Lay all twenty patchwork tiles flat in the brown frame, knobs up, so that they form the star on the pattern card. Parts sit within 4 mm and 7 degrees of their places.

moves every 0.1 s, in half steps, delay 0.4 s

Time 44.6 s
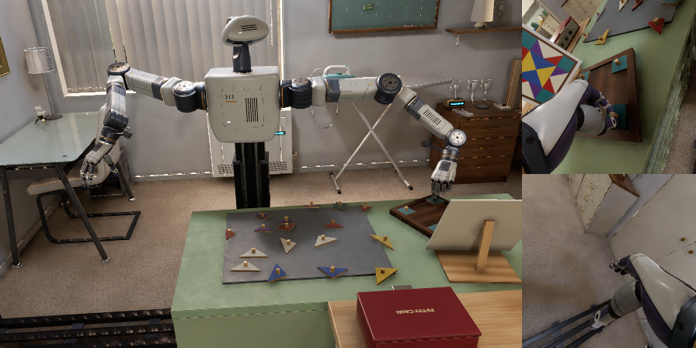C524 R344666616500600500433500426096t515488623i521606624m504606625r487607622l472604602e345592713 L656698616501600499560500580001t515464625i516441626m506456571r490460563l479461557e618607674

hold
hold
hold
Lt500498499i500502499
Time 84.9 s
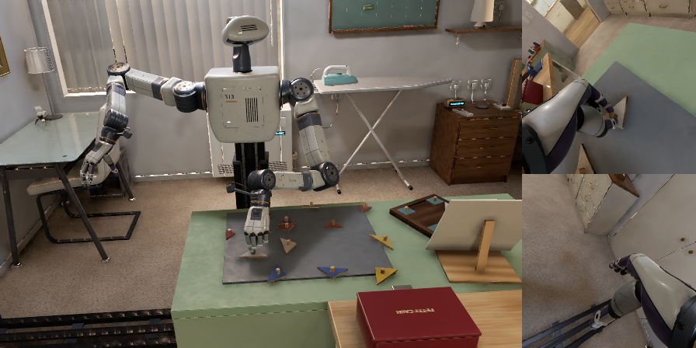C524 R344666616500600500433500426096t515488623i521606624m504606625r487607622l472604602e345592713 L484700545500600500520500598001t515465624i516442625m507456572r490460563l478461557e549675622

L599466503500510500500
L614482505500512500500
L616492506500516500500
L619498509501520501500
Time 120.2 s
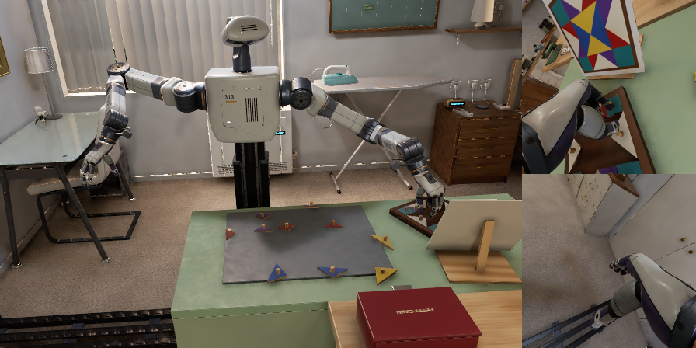C524 R344666616500600500433500426096t515488623i521606624m504606625r487607622l472604602e345592713 L629690576500600500445500584012t515472625i515435626m506456574r491460566l478461559e605651677

L379502512499542501500
L378502513501542501500
L381502514501542501500
L384500514501542501500
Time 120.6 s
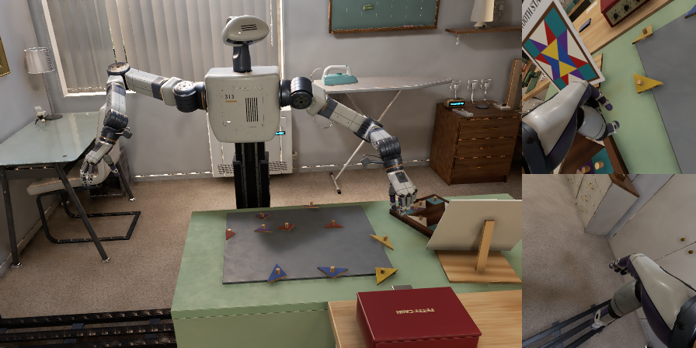C524 R344666616500600500433500426096t515488623i521606624m504606625r487607622l472604602e345592713 L602690579500600500475500597013t515473625i515434626m506456574r491460566l478461559e604651684

L382502512499542501500
L392506511499540501500
L403510511499540501500
L426514509501538501500
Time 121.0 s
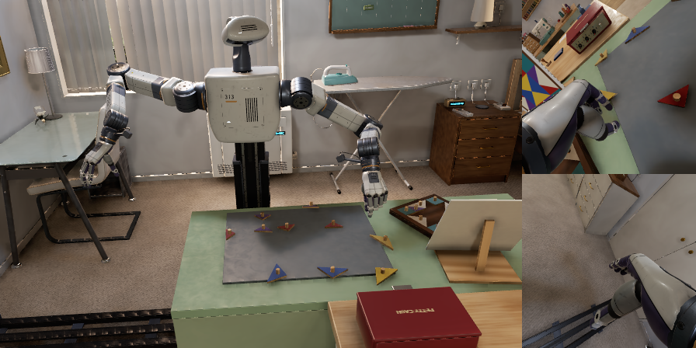C524 R344666616500600500433500426096t515488623i521606624m504606625r487607622l472604602e345592713 L578690582500600500504500600013t515473625i515434626m506456574r491460566l478461559e604651684

L447520506501538501500
L469518502500530500500
L487510501499516501500
hold
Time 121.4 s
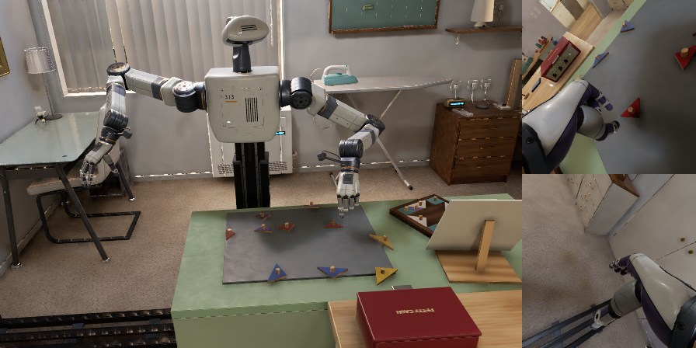C524 R344666616500600500433500426096t515488623i521606624m504606625r487607622l472604602e345592713 L560692584500600500528500596013t515473625i515434626m506456574r491460566l478461559e605650680

hold
hold
L499512499
L499522499t500498500i500502500
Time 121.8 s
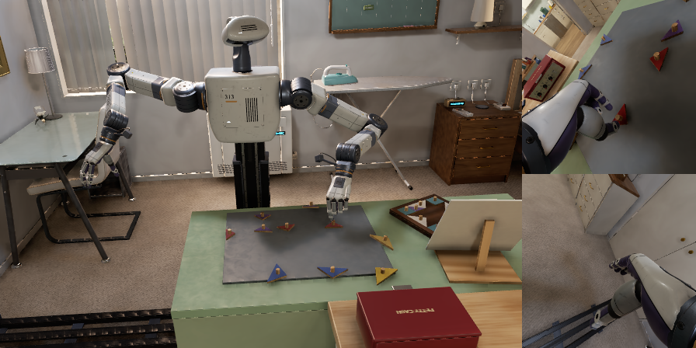C524 R344666616500600500433500426096t515488623i521606624m504606625r487607622l472604602e345592713 L554695584500600500544500590013t515473625i515434626m506456574r491460566l478461559e607649677

L499526499
L501522499t500494500i500507500
L500516500
L500510500t500495500i501507500
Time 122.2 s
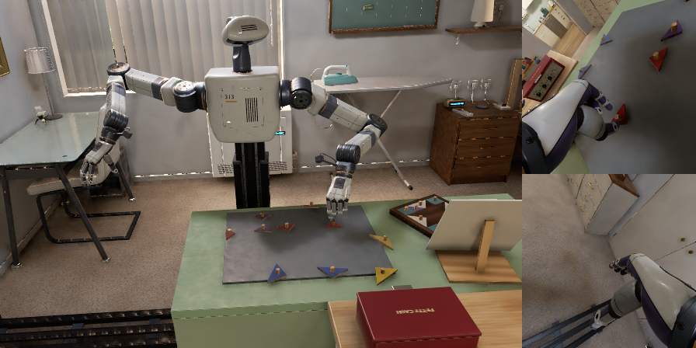C524 R344666616500600500433500426096t515488623i521606624m504606625r487607622l472604602e345592713 L554697584500600500544500590012t515472625i515434626m506456574r491460566l478461559e606650677

Lt500495500i501507500
L500504500t500495500i501507500
L500502500t500497499i501505498
Lm500500498r499500499l501500499
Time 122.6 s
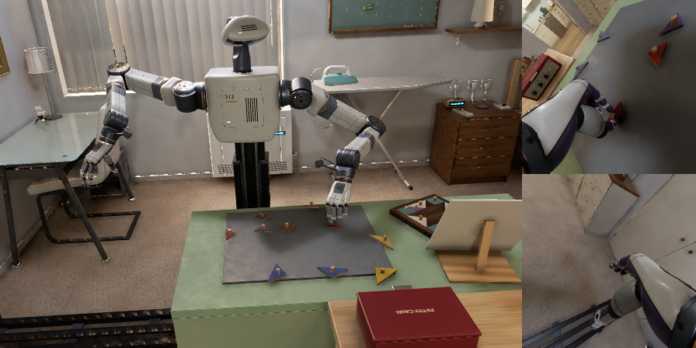C524 R344666616500600500433500426096t515488623i521606624m504606625r487607622l472604602e345592713 L554700584500600500544500590003t515467625i516441626m506456574r491460566l478461559e605651677

Lr499499498l501500498
Li500503499m500500497
hold
L500490500
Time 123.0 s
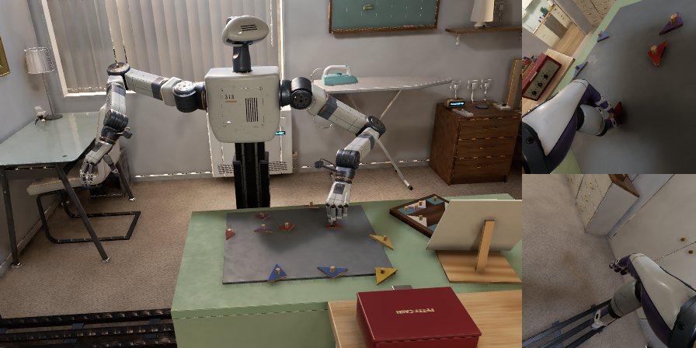C524 R344666616500600500433500426096t515488623i521606624m504606625r487607622l472604602e345592713 L554700584500600500544500590002t515467625i516443626m506456574r490460565l479461559e605651678

L500470500
L513454496t501497499r500500499l500500499
L534448487501502499500
L564454478501504499500
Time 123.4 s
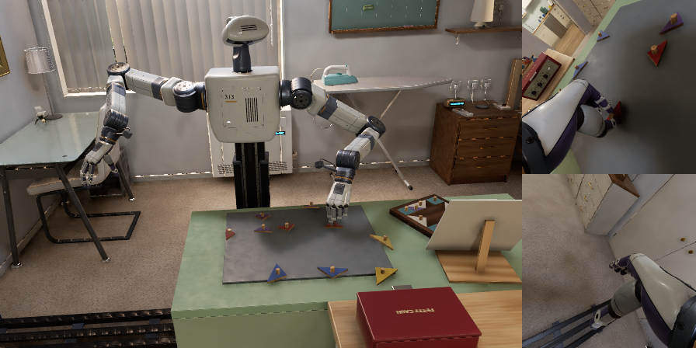C524 R344666616500600500433500426096t515488623i521606624m504606625r487607622l472604602e345592713 L554700584500600500544500590002t515467625i516443626m506456571r490459564l479461557e605651677

L590466473503508500500
L607480476501510501500
L612490482500510500500
L615496491501512499500
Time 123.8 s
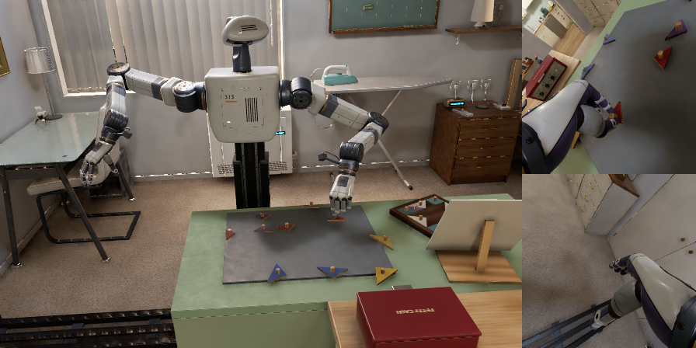C524 R344666616500600500433500426096t515488623i521606624m504606625r487607622l472604602e345592713 L560691582500600500545500589002t515467624i516443626m506456571r490459563l479461557e609644676

L613500498501514499500
L613500503501514499500
L613502512501514499500
L614500522503514497500
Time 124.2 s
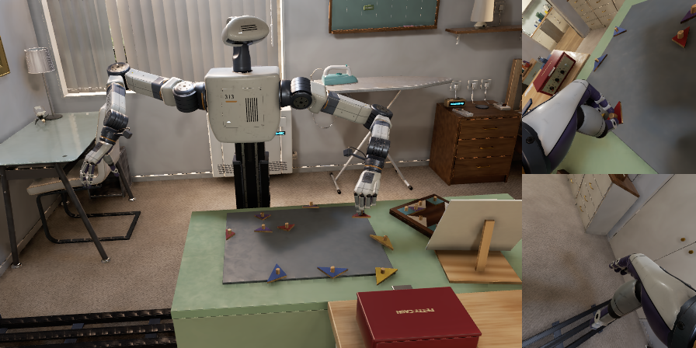C524 R344666616500600500433500426096t515488623i521606624m504606625r487607622l472604602e345592713 L582688578500600501552499586002t515467624i516443626m506456571r490459563l479461557e612638677

L609500531503514497500
L605502538501512499500
L601504543501510499500
L589510542501508499500
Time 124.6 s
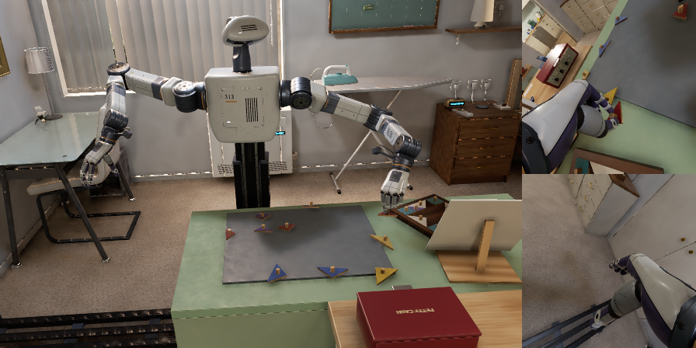C524 R344666616500600500433500426096t515488623i521606624m504606625r487607622l472604602e345592713 L605688581501600502560498580002t515467624i516443626m506456571r490459563l479461557e612638677

L572518539501506499500
L547528530
L522534515e500502500
L506530503e500500497
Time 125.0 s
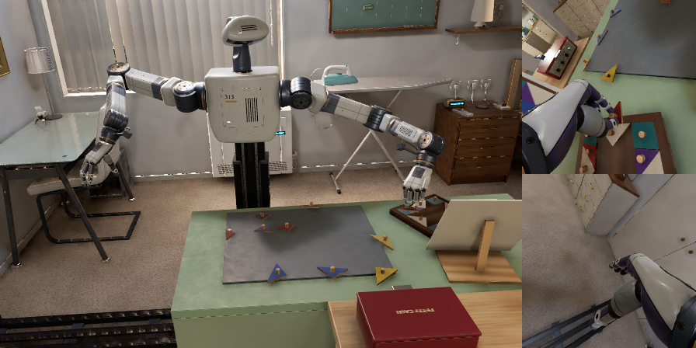C524 R344666616500600500433500426096t515488623i521606624m504606625r487607622l472604602e346592713 L625689589501600502565497576002t515467624i516443626m506456571r490459563l479461557e612638678

hold
L499504499
hold
hold
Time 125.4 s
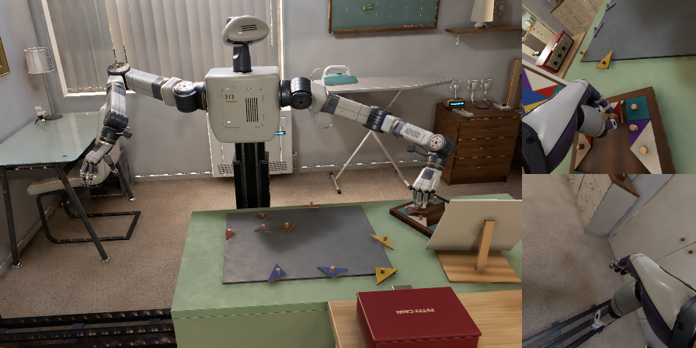C524 R344666616500600500433500426096t515488623i521606624m504606625r487607622l472604602e346592713 L632695593501600503566497575002t515467624i516443626m506456571r490459563l479461557e611639677

L499504499499504499500
L497508500497508500500
L497512500
L497512500
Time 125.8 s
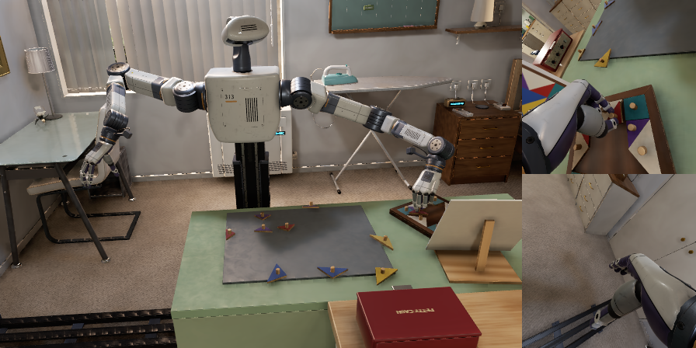C524 R344666616500600500433500426096t515488623i521606624m504606625r487607622l472604602e345592713 L632695592502600503566497575002t515467624i516443626m506456571r490459563l479461557e611639677

L497510500
L494506500
L492502500
L492502500
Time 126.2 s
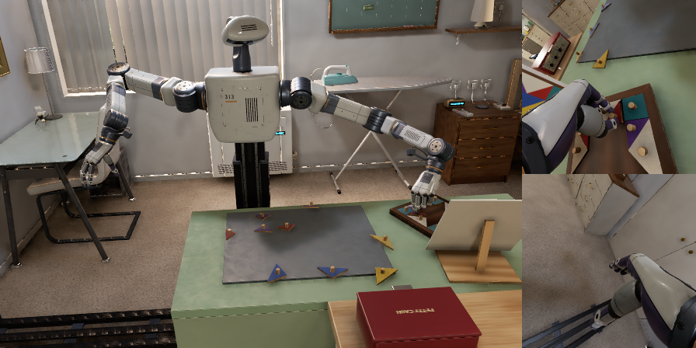C524 R344666616500600500433500426096t515488623i521606624m504606625r487607622l472604602e345592713 L631697592502600502569498572002t515467624i516443626m506456571r490459563l479461557e611640677

hold
L497504500
L500502500
hold
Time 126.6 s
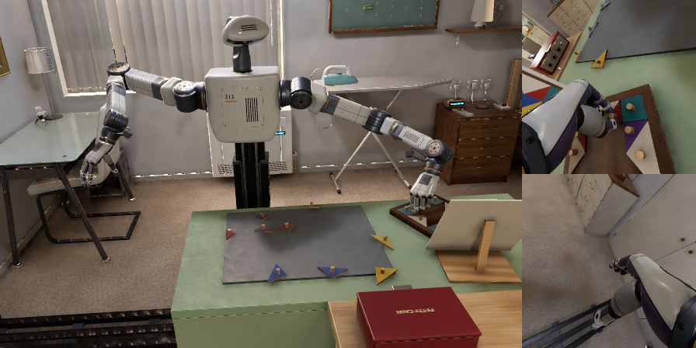C524 R344666616500600500433500426096t515488623i521606624m504606625r487607622l472604602e345592713 L630698592502600502569498572002t515467624i516443626m506456571r490459563l479461557e611641677

hold
Lt500498500i500501500
Lt499500500i500501500
Lt500502500i500498500
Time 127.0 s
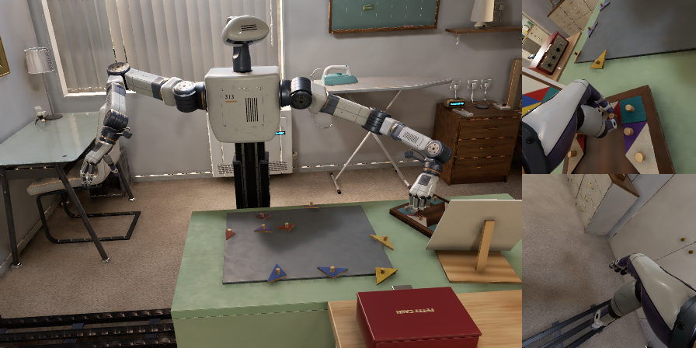C524 R344666616500600500433500426096t515488623i521606624m504606625r487607622l472604602e345592713 L629698592502600502569498572002t515467624i516443626m506456571r490459563l479461557e610641677

Lt500504500i499496500
Lt500504500
Lt500502500i499494500m500500501r500500501
Lt500499500i500497500m500500502r500500502l500500502
Li500498499
Lm500500502r500500502
Ll501500501
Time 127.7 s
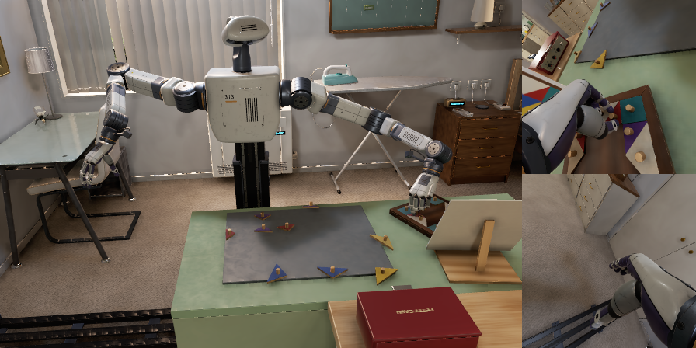C524 R344666616500600500433500426096t515488623i521606624m504606625r487607622l472604602e345592713 L629698592502600502569498572008t515471625i515440626m506456571r490459563l479461557e610641677

L500490500
L500470500r500500501
L480458502500502500500l500500501
L446464504500504500500
L413478507500506500500t500503500i500496500m500500501
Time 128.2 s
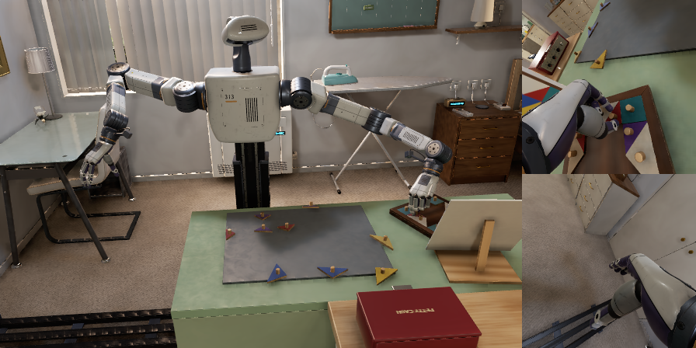C524 R344666616500600500433500426096t515488623i521606624m504606625r487607622l472604602e345592713 L629698592502600502569498572008t515470625i515437625m507456574r490459565l479461559e611641677

L394488510500508500500e489512538
L385494509501512501500e491510531
L384498511500516503500e492508521
L382500509500518503500e492508515
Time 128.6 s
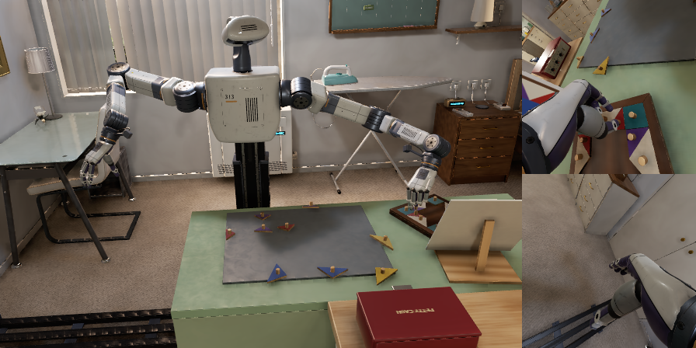C524 R344666616500600500433500426096t515488623i521606624m504606625r487607622l472604602e345592713 L623691593502600502570498571008t515470625i515437625m507456574r490459566l479461560e610641682

L381502511500520503500e496504507
L381500511500522503500
L384500511500524503500
L384500511500524503500
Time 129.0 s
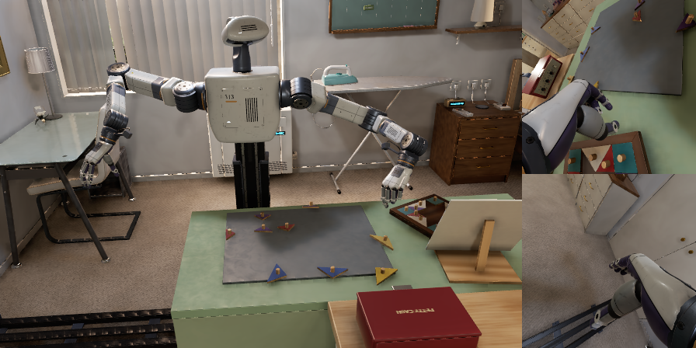C524 R344666616500600500433500426096t515488623i521606624m504606625r487607622l472604602e345592713 L600690595502600501576498565013t515472625i516434625m507456575r490459566l479461560e608642687

L384500508499526501500
L382500509499528501500e514484454
L384500508500528503500
L384500511500526503500
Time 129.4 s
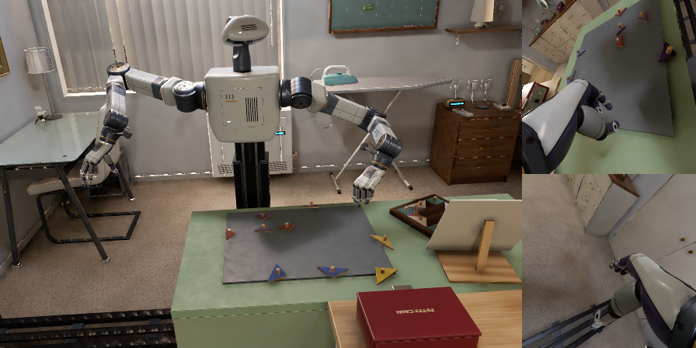C524 R344666616500600500433500426096t515488623i521606624m504606625r487607622l472604602e345592713 L576690597501600501585498552013t515472625i516433625m507456575r490459566l479461560e608643685

L385500509500526503500e496516432
L384500511499526501500e477548431
L384500508499526501500e458576429
L381498508499526501500e443586428
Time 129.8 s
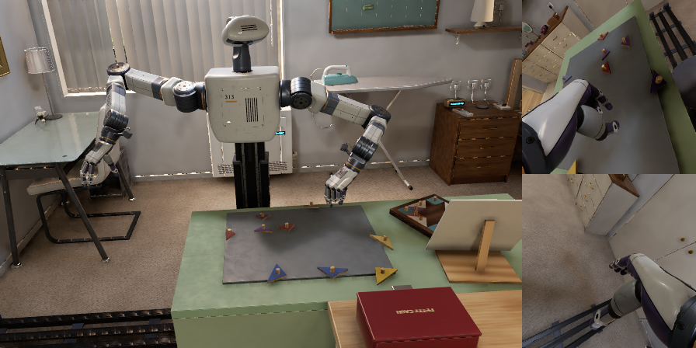C524 R344666616500600500433500426096t515488623i521606624m504606625r487607622l472604602e345592713 L552690599501600501594499535013t515472625i516433625m507456575r490459566l479461560e611640675

L381498508500524503500
L382500509500520503500
L387502511500518500500
L394506510500516500500
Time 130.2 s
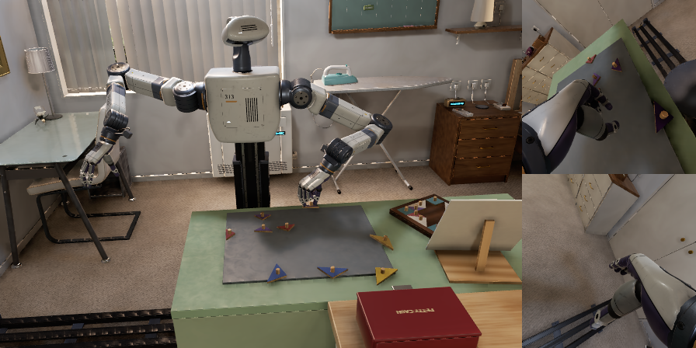C524 R344666616500600500433500426096t515488623i521606624m504606625r487607622l472604602e345592713 L532691600501600500598499520013t515472625i516433625m507456575r490459566l479461560e607648664

L406510509499514501500
L428514505500510503500
L449518504500506500500
L470518503500504500500
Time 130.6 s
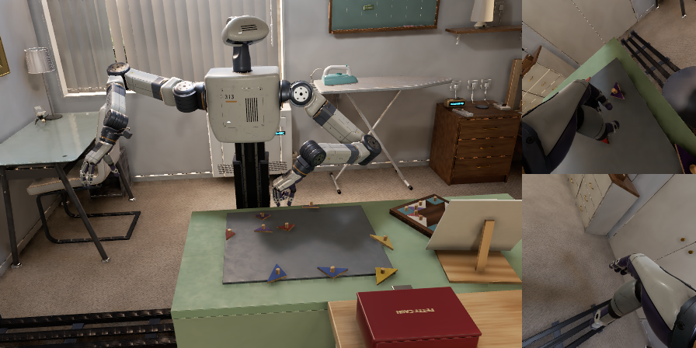C524 R344666616500600500433500426096t515488623i521606624m504606625r487607622l472604602e345592713 L505691602501600500600499503013t515472625i516433625m507456575r490459566l479461560e589666646

L487510501
hold
L500500500
hold
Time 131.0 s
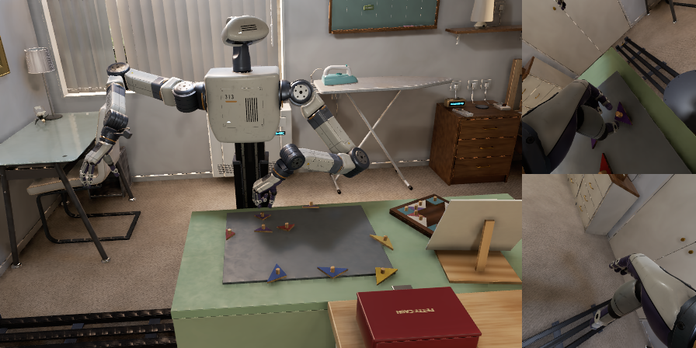C524 R344666616500600500433500426096t515488623i521606624m504606625r487607622l472604602e345592713 L492694604501600500600499496013t515472625i516433625m507456575r490459566l479461560e580672641

L500502500
L500512500
L501522501t500498500
L501526501t501495499i500502500m500501498r500500499l500500499
L500522500t500494500i499504500m500501500r500501500l501500500e498508516
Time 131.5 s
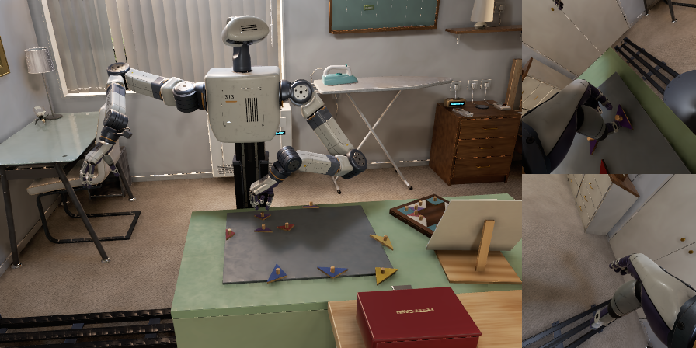C524 R344666616500600500433500426096t515488623i521606624m504606625r487607622l472604602e345592713 L491695604500600500600500496013t515472625i516433625m507456575r490459566l479461560e579672641

L500516500499500501500t500495500i500504500
L500508500t500497500i500504500
L500504500t500496500i501504500
L500504500t500496500i500504500r500499500
